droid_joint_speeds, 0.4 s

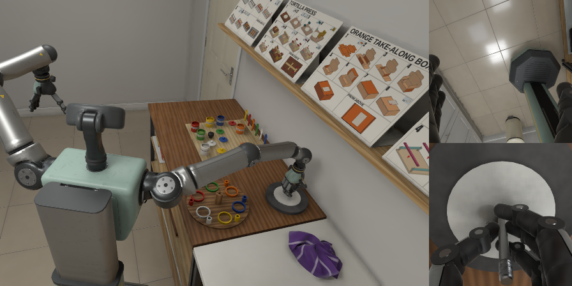R joints -63 127 -11 36 -30 69 -15, 454 -796 55, -1 3 -100, -40 91 3, 4, tips 0 -10 144, 23 2 144, 0 12 147, -23 -1 144. L joints -18 146 21 88 -83 53 -158, 490 412 319, 0 0 -100, 0 -100 0, 126, tips 0 76 145, 23 -74 147, 0 -74 147, -23 -74 147. Torso joints 686. Base. Camera -695 -384 1104, 82 0 -58, 9 -99 12

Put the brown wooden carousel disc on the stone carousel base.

[0.16, 0.00, -0.04, 0.19, -0.10, -0.12, -0.06, 1.00, 0.000, 0.000, 0.000, 0.000, 0.000, 0.000, 0.000, 0.000, 0.000, 0.000, 0.000, 0.000, 0.00, -0.01, 0.00, 0.00, 0.00, 0.00, 0.00, 0.00, 0.000, 0.000, 0.000, 0.000, 0.000, 0.000, 0.000, 0.000, 0.000, 0.000, 0.000, 0.000, 0.000, 0.000, 0.000, 0.000]
